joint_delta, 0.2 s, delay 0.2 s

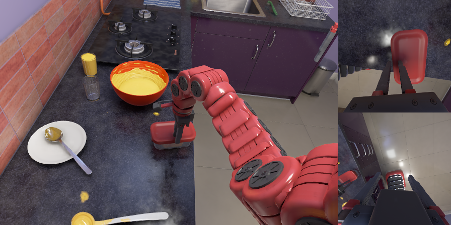R joints 40 34 -29 5 12 -39 41, 665 -121 389, -1 0 -100, -31 -95 0, 80. L joints 54 9 -29 17 -50 -34 -109, 551 328 79, -1 0 -100, 97 25 -1, 20. Torso joints 887. Camera 3 393 743, 71 -3 -70, 5 -99 10

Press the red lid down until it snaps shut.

R499500500500500500500500 L507510498493513496517500
